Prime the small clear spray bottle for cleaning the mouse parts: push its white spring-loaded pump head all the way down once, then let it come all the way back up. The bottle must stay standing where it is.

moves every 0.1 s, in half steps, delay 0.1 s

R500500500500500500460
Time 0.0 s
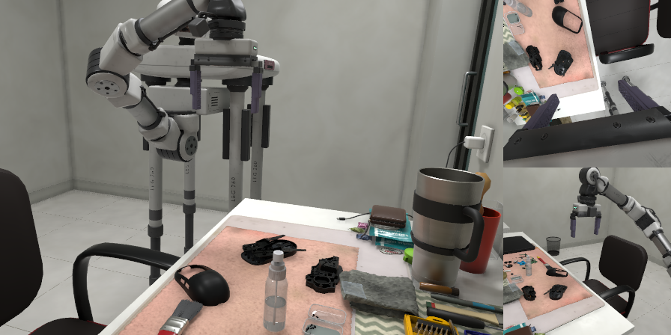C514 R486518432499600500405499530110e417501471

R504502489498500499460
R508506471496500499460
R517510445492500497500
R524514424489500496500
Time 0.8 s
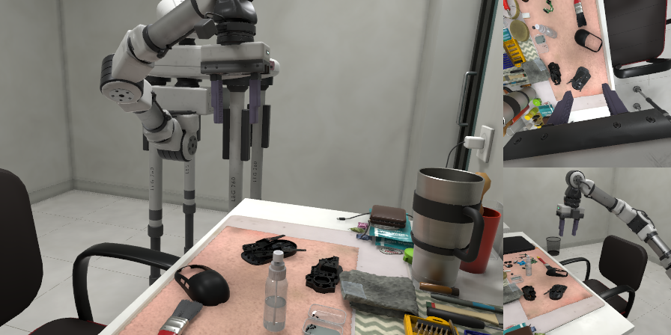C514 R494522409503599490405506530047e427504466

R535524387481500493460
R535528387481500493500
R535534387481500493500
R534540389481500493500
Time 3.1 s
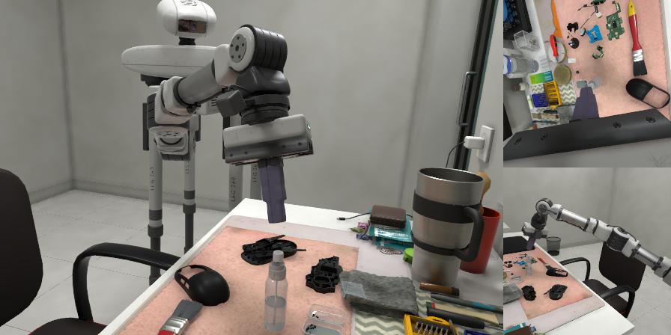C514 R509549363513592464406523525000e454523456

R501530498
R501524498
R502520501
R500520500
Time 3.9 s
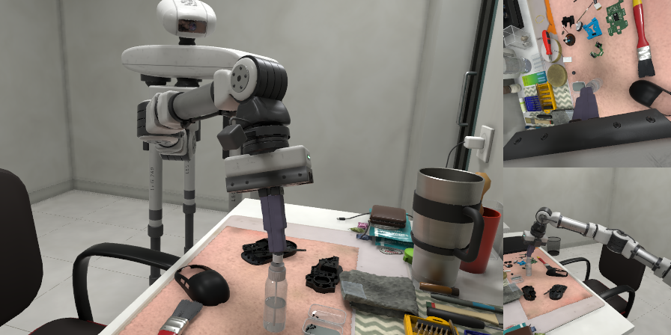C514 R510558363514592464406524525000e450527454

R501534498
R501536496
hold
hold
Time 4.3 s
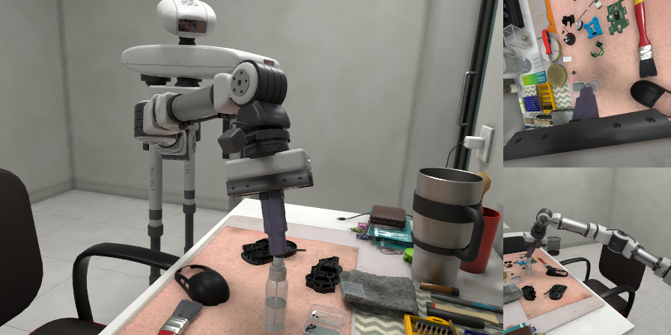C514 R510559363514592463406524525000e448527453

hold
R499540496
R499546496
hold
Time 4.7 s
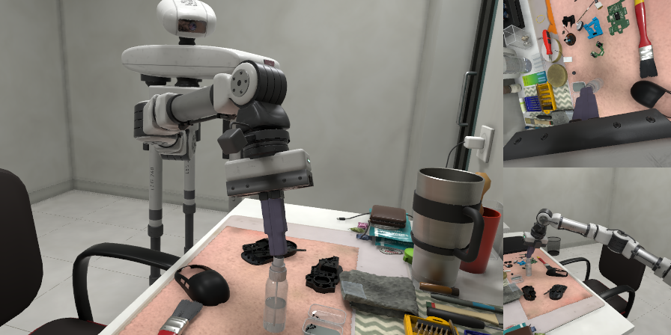C514 R510559363514591462406525525000e448528453

hold
R500546494
hold
hold
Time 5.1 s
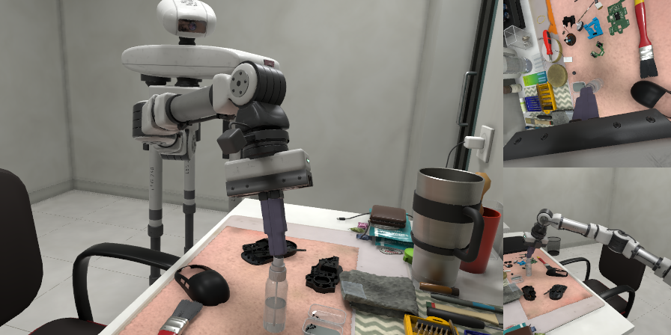C514 R510559363514591462406525524000e447528453

R499538496
R499530497
R499518497
R501504498
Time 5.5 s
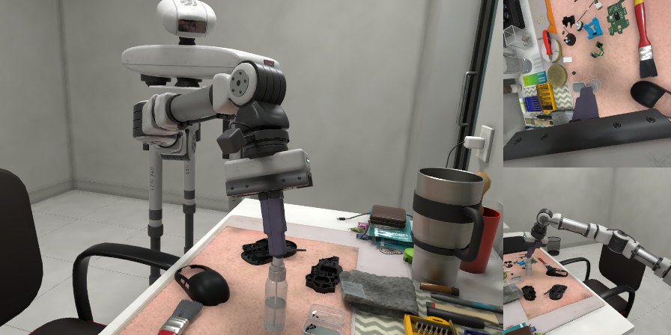C514 R510559363514591462406525525000e448527453

R501490498
R500480500502500501540
R499462504502500501540
R499444508500500500540
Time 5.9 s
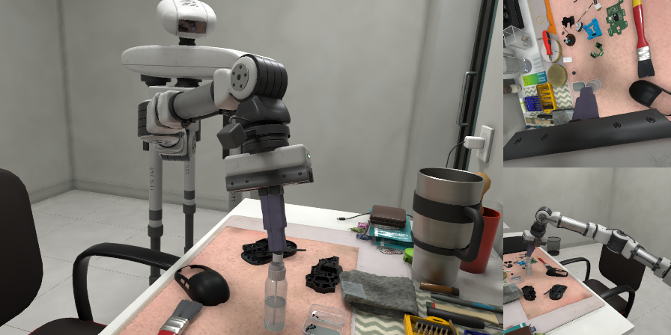C514 R510557362513592464406523525000e450526454

R495432515500500500540
R490430522500500500540
R490436528500500500540
R490448528500500500540
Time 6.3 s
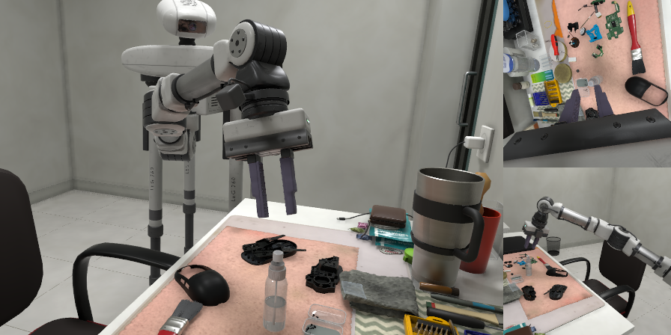C514 R509546364514592464406524525028e453520456

R493466521500500500540
R494478511500500500540
R499490504500500500532
hold
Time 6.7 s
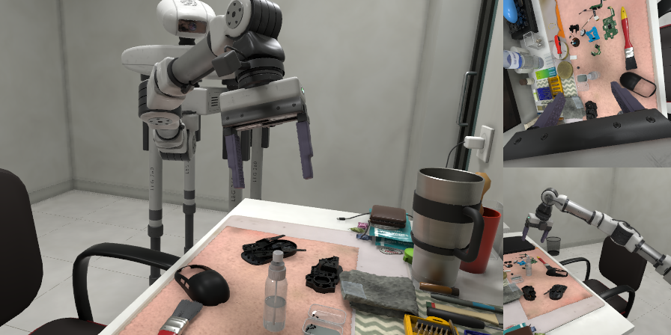C514 R507536369514592464406524525092e450516458

hold
hold
hold
R500502500
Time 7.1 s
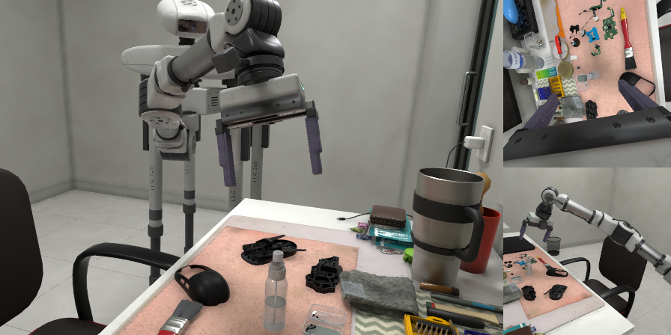C514 R507535369514592464406524525110e450516458

hold
hold
hold
hold
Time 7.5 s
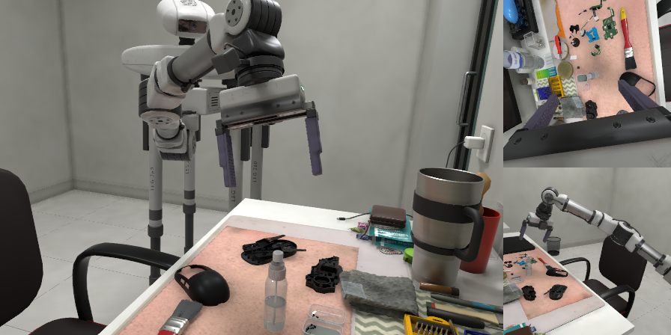C514 R507535369514592464406524525110e450516458

hold
hold
hold
hold
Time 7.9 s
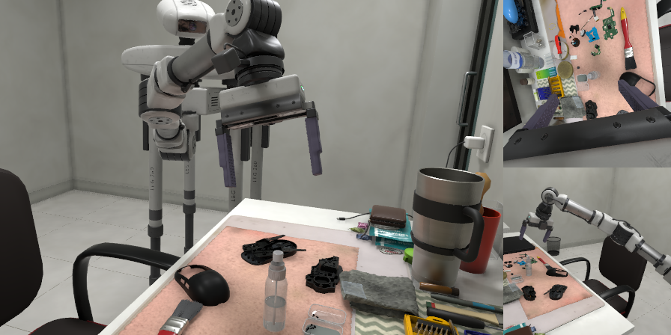C514 R507535369514592464406524525110e450516458

done
